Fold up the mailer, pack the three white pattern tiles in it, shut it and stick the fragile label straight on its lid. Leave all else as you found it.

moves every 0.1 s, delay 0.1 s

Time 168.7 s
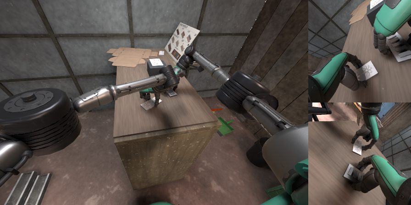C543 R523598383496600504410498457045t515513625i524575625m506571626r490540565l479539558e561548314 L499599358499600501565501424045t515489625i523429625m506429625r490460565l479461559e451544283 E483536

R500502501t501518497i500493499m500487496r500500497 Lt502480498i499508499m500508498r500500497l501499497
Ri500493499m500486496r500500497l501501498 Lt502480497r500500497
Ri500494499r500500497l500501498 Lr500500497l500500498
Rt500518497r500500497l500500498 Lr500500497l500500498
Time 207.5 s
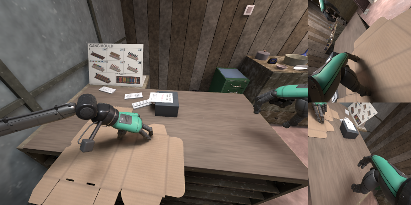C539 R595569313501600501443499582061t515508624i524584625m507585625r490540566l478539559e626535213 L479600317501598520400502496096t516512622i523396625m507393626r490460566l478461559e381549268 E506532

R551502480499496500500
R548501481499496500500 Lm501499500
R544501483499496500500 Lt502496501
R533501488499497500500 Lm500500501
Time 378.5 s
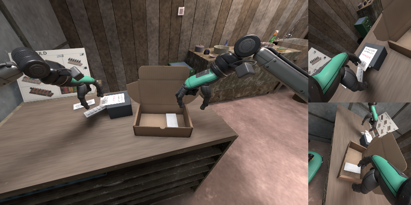C539 R530570330505600496404506527058t515510624i524583625m506584625r490540566l479539559e604553270 L433574346501600502477502403065t515493624i524413625m506413625r490460566l478461559e375544256 E506532

R473523506501485499500 L459500535500474501500
R479519504501488500500 L460501535500474501500e510505520
R486513503500492501500 L462505534500475501500
R494506501500496501500 L466510530501476501500
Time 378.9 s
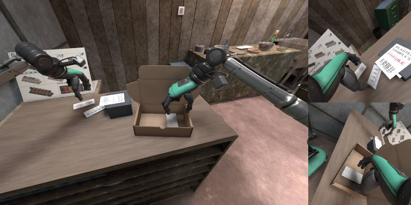C539 R519579332508600499400508505058t515510624i524583625m506584625r490540566l479539559e595555277 L416574360501600501514501401065t515493624i524413625m506413625r490460566l478461559e378546263 E506532

L472517525501478501500
L480517518500483501500
L489514512500489501500
L495508506
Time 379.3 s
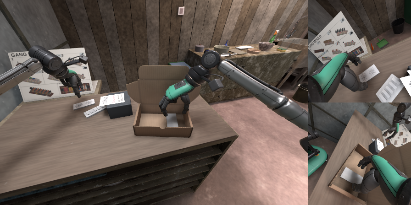C539 R518581332507600500400507501058t515510624i524583625m506584625r490540566l479539559e594556278 L403579371500600501544501410065t515493624i524413625m506413625r490460566l478461559e383549270 E506532

L499504502500498500500
hold
hold
hold
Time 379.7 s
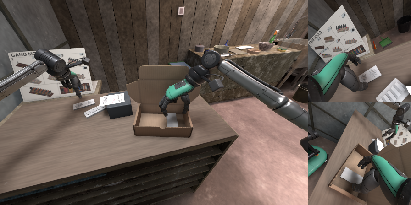C539 R518581332507600500400507501058t515510624i524583625m506584625r490540566l479539559e594556278 L402582373500600501548501412065t515493624i524413625m506413625r490460566l478461559e384550272 E506532

R498509502 L499510501t500499500i500501500m500501500
R496518503500499499500 L497521502500499500500
R495527504 L497532502
R496529503501499500500 L497535502501499500500
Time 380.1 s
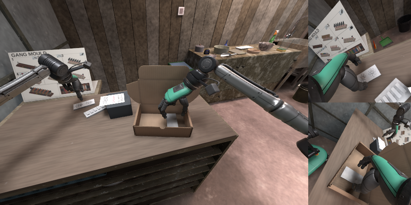C539 R517585333507600500400507501058t515510624i524583625m506584625r490540566l479539559e593557278 L401588373500600501549501413064t515493624i524413625m506413625r490460566l478461559e384552271 E506532

R498529502 L498533501
R500523500 L500526500t500497500i500502500m500503500
R500517499500500500500 L501517500t500491500i500508500m500508500
R501512499 L500511500t500488500i500512500m500512500
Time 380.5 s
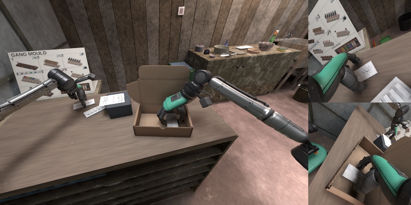C539 R516596334507600500400507500058t515510624i524583625m506584625r490540566l479539559e592562277 L401600373499600502549502413061t515491624i524415625m506415625r490460566l478461559e384555270 E506532

R500506500 L500506499t501488500i500512500m500512500
Li500511500m500511500
Lt501489500i500505500m500505500
R500503501t500504500i500497500m500498500 Lt501497499i500501499m500500499
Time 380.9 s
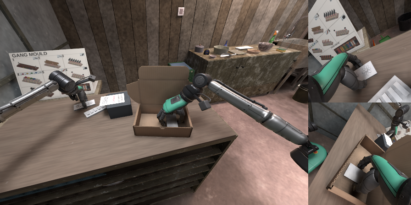C539 R516598334506600500400506500058t515510624i523583625m506583625r490540566l479539559e592564277 L401601374500600502549502413045t515487625i524427626m506427626r490460566l478461559e384556271 E506532

Rt500509500i500491500m500492500 L499507501t501491499i499503499m500502499r500499498l501500498
R500504501t500512500i500488500m500488500 Lt501485498i499505498m500505498r500500497
Rt500511500i500488500m500488500 Lr500500497l501500497
Rt500501500i500501500m500501500 Lt501483498i500506499m500506499r500500497
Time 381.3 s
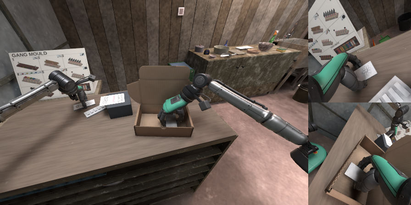C539 R515598334506600500400506500045t515517624i524577625m506576625r490540566l479539559e592564277 L401601374500600502549501413045t515488624i523428625m506428625r490460564l479461558e384556271 E506532

Rt501507499i499500500m500499499r500500499l500500499 Lm500505499r500500497l501500498
Rt501513498i499497500m500496499r500500497l501500497 Lr500500497l500500498
Rt501514498i499495500m500494499 Lt501483498i499506499r500500497l500500498
Rt501514498i500492499m500491498r500500497l501501497
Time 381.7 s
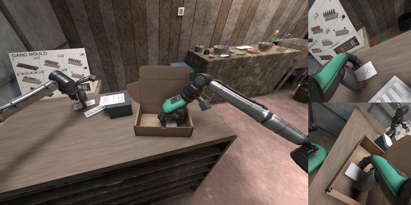C539 R516598334506600500400506500044t515519624i523578625m506577625r490540564l479539557e592564277 L401601374500600502549501413044t514488624i524429625m506428625r490460560l479461555e384556271 E506532

Rr500500497 Lr500499497l500499498
Rr500500497l500500498
Rr500500497l500500498
Lr499499499l500499499
Rt500514497r500501497l500501498
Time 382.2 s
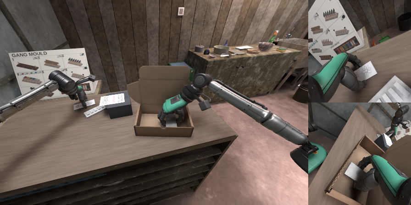C539 R516598334506600500400506500043t515518624i524577625m506576625r490540560l479540554e592564277 L401601374500600502549501413044t514488624i524429625m506428625r490459557l479459552e384556271 E506532

hold
Lm500506498r500499499l500499499
Rr499501499l500501499
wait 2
R501501501r500501499l500500499 L499506501
R500498501500500499500
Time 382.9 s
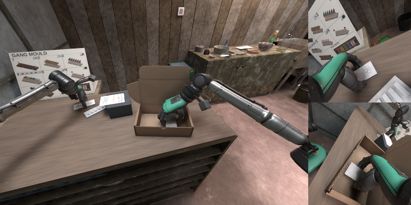C539 R516598334506600500400506500043t515519624i524577625m506576625r490542557l478542552e592564277 L401601374500600502549501413044t514488624i524429625m507429625r490458556l478458551e384556271 E506532

R497495500500501500500 L499505501
R494493500500502500500 L500504500
R492496499500503499500
R492501499500503499500 L500503500500500501500
